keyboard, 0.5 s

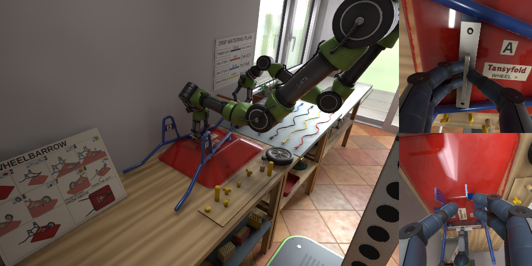R 216 506 1243, -25 93 -28, 75 0 -66, 20, tips 0 -19 145, 12 18 146, -12 18 146. L 13 595 1061, 1 100 -3, 67 1 74, 1, tips 0 9 145, 12 -9 146, -12 -8 147. Base. Camera 730, 0 48 88, 100 -1 0

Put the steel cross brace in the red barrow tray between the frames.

L> f11 x1
